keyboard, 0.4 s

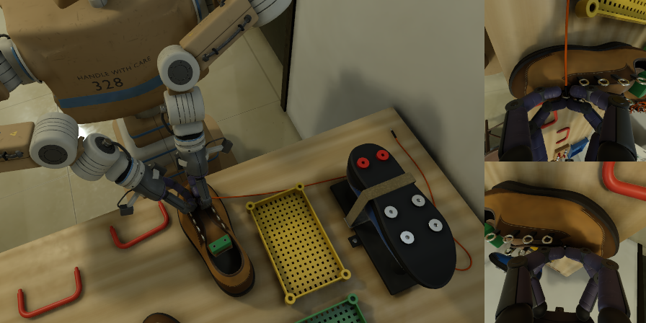R -149 719 291, 63 77 -7, -45 44 78, 0, tips 0 -8 130, 0 6 131. L -135 727 296, 0 89 -45, 45 -40 -80, 12, tips 0 15 130, 0 -13 130. Base. Camera 794, -5 88 48, 100 5 0

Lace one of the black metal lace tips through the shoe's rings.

R> a8 r2 s3 thumb 0 2 -2 index 0 -3 -2 L> d2 r1 w1
